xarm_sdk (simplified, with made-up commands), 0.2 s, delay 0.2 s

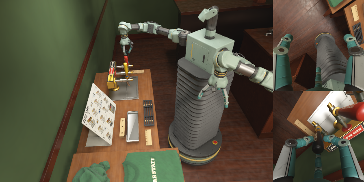R 396 -587 329, 0 -1 -100, 96 -27 0, 32, tips 0 -24 146, 21 12 146, -21 12 146. L 334 358 450, 0 0 -100, 84 -54 0, 142, tips 0 82 147, 71 -41 147, -71 -41 147. Base. Camera 1059 855 1204, -34 -68 -65, -86 51 -8
right.set_servo_cartesian([395.8, -587.1, 329.1, 180.0, 0.6, 74.4])
right.set_gripper_position(189)
right.move_thumb(0.0, -23.9, 145.8)
right.move_index(20.8, 11.7, 146.4)
right.move_middle(-20.7, 11.6, 145.7)
left.set_servo_cartesian([333.9, 357.7, 450.5, -179.9, 0.1, 57.2])
left.set_gripper_position(850)
left.move_thumb(0.0, 82.0, 146.6)
left.move_index(71.1, -41.0, 146.5)
left.move_middle(-71.1, -41.0, 146.5)
base.move(0.0, 0.0, 0.0)

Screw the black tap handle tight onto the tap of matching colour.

right.set_servo_cartesian([396.2, -587.2, 327.9, 180.6, 0.2, 116.0])
right.set_gripper_position(210)
right.move_thumb(0.0, -25.4, 146.7)
right.move_index(22.5, 12.2, 146.4)
right.move_middle(-22.0, 13.2, 146.5)
left.set_servo_cartesian([334.1, 357.8, 450.4, -179.9, 0.1, 57.2])
base.move(-0.1, 0.0, 0.0)
